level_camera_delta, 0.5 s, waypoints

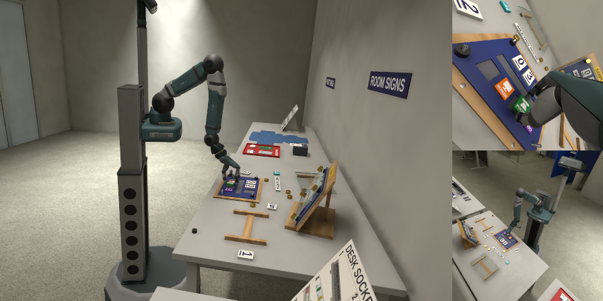R 53 568 1390, -4 97 -24, 100 2 -7, 19, tips 15 22 124, 15 68 125, 7 45 63. Base. Camera 606, 1 28 96, 100 -5 0

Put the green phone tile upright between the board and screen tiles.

R501501502500500500486t501504499i501496499m500499503
